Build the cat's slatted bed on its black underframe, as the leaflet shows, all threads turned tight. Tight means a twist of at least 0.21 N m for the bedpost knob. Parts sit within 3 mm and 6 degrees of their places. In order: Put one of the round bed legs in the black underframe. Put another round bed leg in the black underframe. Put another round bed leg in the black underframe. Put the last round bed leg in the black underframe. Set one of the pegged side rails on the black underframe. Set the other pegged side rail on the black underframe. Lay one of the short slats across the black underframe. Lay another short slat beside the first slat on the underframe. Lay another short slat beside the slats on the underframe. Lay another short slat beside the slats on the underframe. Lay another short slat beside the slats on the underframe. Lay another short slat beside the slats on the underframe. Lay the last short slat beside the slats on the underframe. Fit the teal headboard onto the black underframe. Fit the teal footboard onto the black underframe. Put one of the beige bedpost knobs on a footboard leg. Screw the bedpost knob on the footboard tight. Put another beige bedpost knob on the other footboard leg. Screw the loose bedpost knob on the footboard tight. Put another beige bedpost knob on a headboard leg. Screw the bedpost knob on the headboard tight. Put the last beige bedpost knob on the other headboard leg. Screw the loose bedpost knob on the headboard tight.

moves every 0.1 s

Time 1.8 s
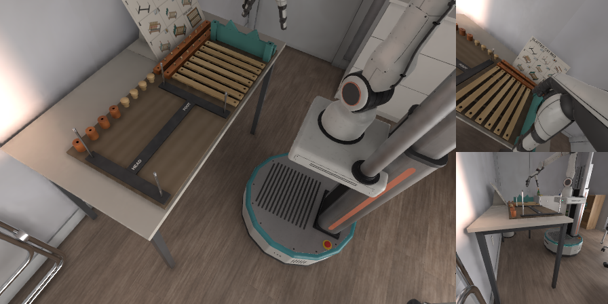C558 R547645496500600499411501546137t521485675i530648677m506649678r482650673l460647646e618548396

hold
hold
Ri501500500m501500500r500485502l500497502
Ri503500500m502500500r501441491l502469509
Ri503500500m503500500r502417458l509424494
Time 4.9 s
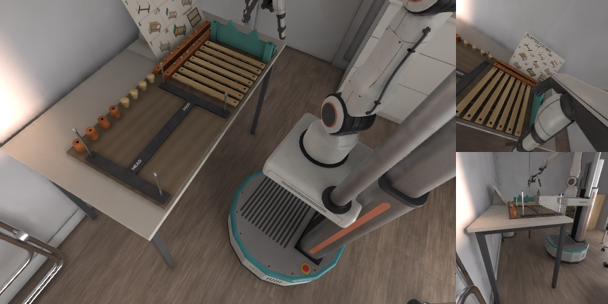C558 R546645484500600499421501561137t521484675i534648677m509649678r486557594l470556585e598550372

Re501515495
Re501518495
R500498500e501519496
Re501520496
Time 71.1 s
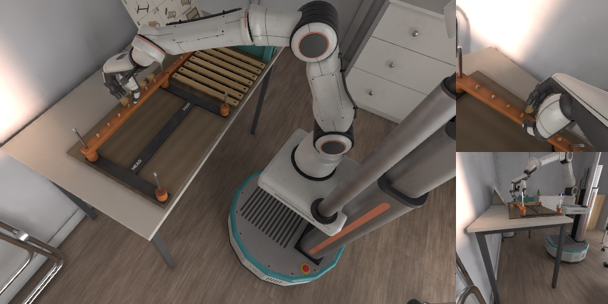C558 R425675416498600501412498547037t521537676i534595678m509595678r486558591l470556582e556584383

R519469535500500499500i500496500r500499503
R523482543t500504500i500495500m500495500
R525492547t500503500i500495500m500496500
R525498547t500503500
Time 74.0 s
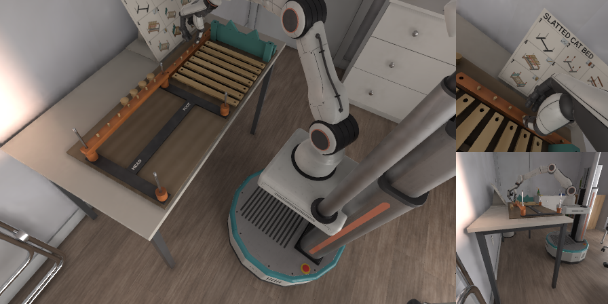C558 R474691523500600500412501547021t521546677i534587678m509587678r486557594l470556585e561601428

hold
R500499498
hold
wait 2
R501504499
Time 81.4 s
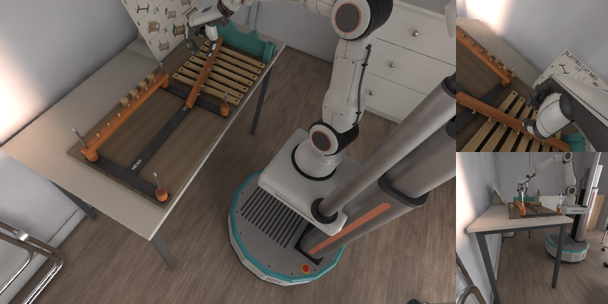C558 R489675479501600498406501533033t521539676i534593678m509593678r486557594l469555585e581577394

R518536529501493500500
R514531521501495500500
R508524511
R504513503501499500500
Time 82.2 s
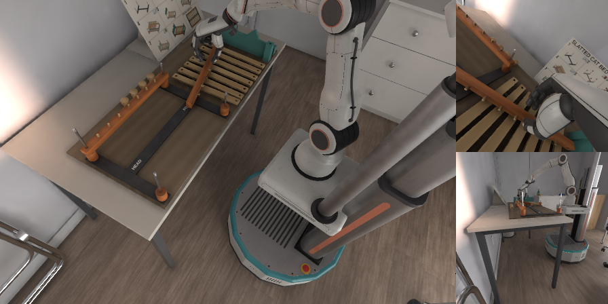C558 R493688487501600499404501526033t521539676i534593678m509593678r486557594l469555585e577581405

R501506500
R501513500
R501515499
R501512499t500502500i500497500m500497500
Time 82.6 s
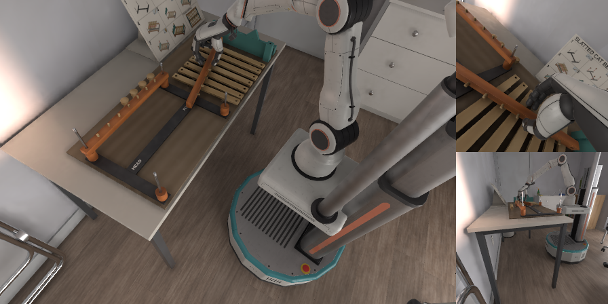C558 R493694487501600499404501526033t521539676i534593678m509593678r486557594l469555585e576582406

R501508499t500508500i500492500m500495500
R501503499t500510500i500495500m500495500
Rt500504500i500495500m500495500
Rt500498500i500496500m500495500
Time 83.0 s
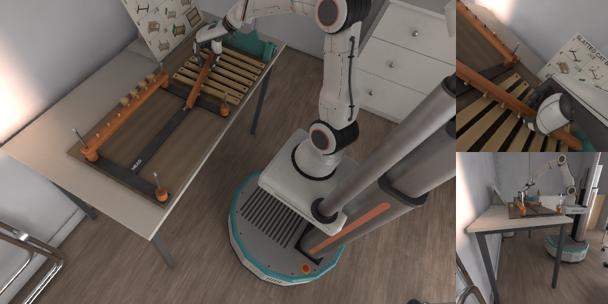C558 R493695487501600499404501526020t521546677i534587678m509587678r486557594l469555585e576582407

Rt500503499i500497499m500498499r500500499l501500499
Rt501510497i499496498m499498498r500500496l501500496
Rt501516496i499496498m499497498
Rt501514496i499495498r500500496l501501496
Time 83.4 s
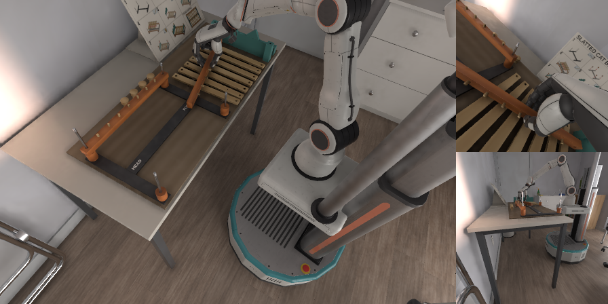C558 R493695487501600499404501526018t521548676i534586678m509587677r486557590l470556581e576582407

R499499500499500498500i499494498m500495498r500500496l501501496
R498498500498500495500t502511497i499493498r500501496
R495498501497500490500r500501496l500501497
R493498502496500486500r500501496l500501497
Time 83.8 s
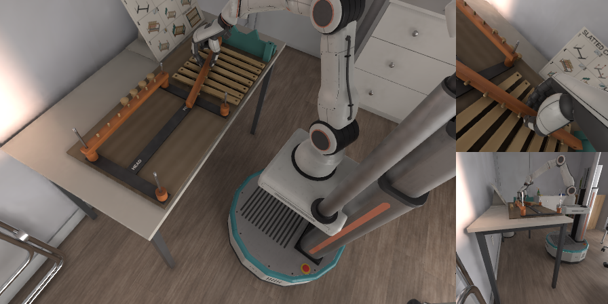C558 R492695487511599496404512526018t521548676i534586678m509586677r486558585l470557577e573584409

R492499502495499483500
R492499502495500482500r500501496l500501497
R493500502495500483500
R493500502496500485500
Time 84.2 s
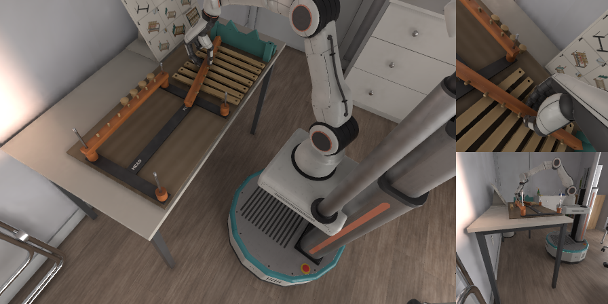C558 R490695488536593489411538524018t522547676i534586678m509586677r486559581l469558574e563591415

R494500502496500486500t501512497r499502498l500501498
R495500501497500489500t501509498i499495499m500496499l500501499
R496500501t500503499i500498499m500499499r500500501
R497500500t500499500i500501500m500501500l500499501
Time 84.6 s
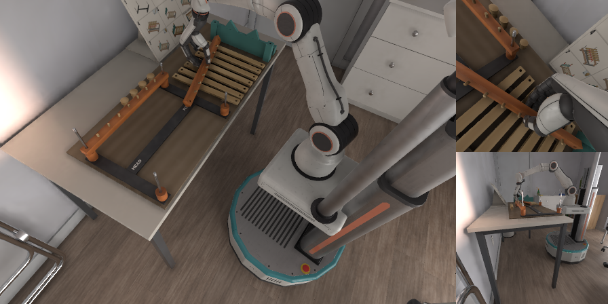C558 R489695489547587486416549523019t521547676i534586678m509587677r486560581l469559573e555598420

R496498501502500505500t500499500m500501500
R495496501503500509500t500499500i500502500m500502500
R496494501504500513500t500498500i500503500m500503500
R497494501505499515500t500496500i500505500m500505500r500499502l501500502
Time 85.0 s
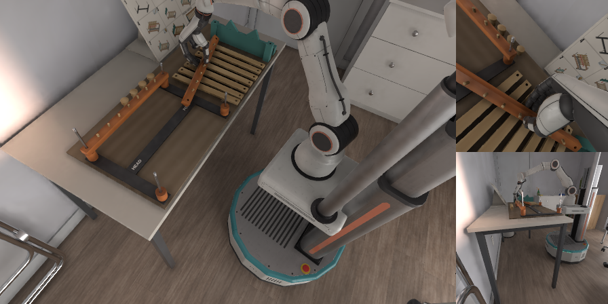C558 R486694489535593490410536525024t521544676i534589678m509590677r486559581l468558573e559595418

R498494500505500517500t500495500r500500505l500500504
R499494500505500517500i500503500r500499506l501499505
R501492498504500513500r500499503l500499505
R503490493503501509500r500500503l500499502
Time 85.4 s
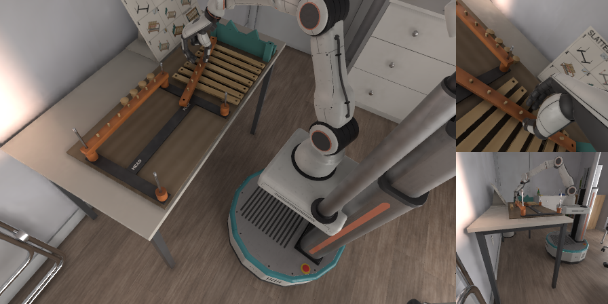C558 R484691489515599496405515526032t521540676i534593678m509593678r486558587l469557579e567588413

R505490489502501508500r500500503l500500502
R506492486502500510500l501500502
R506495488502500509500r500500503l501500502
R505497491502500506500r500500503l501500502
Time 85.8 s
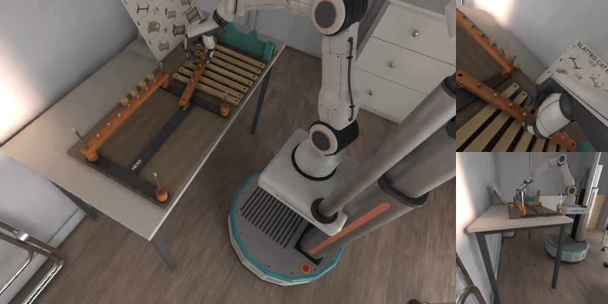C558 R486689484502600499404502526032t521540676i534593678m509593678r486558591l469557582e573583406

R502499495501500503500
R501499498r500499502l500499502
hold
hold
Rl501499501
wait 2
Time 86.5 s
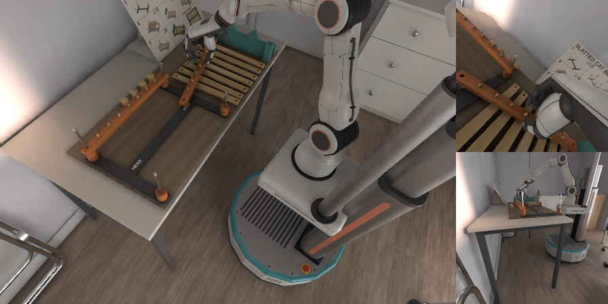C558 R486689484500600499404501526032t521540676i534593678m509593678r486557594l470555585e575582405

R500505499500499500500
R499511499
R499514500500499500500
R499512500
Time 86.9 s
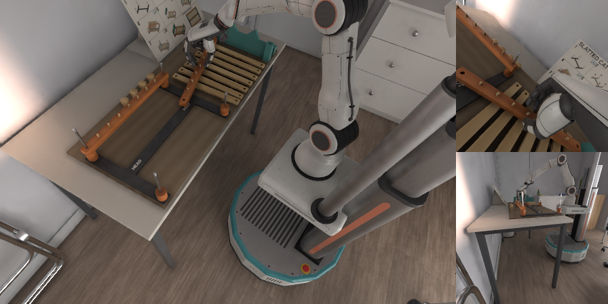C558 R485693484501600499403501525032t521540676i534593678m509593678r486557594l470555585e573583406

R500511499
R501509499t500502500i500498500m500498500
R501506499t500504500i500495500m500495500
R501502500
